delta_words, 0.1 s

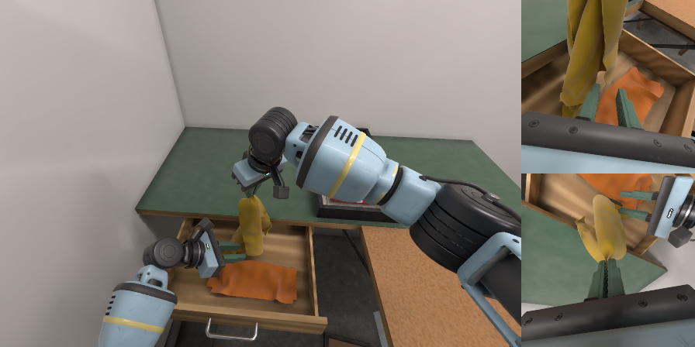R -24 429 412, -23 95 21, -78 -4 -63, 3. L -63 611 350, 75 56 35, 42 0 -91, 26. Base. Head 5 42. Camera 1411, 0 67 74, 100 0 0

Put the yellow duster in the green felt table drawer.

R right 0 close 3 L right 5 down 4 away 3 tipaway 0 E500499
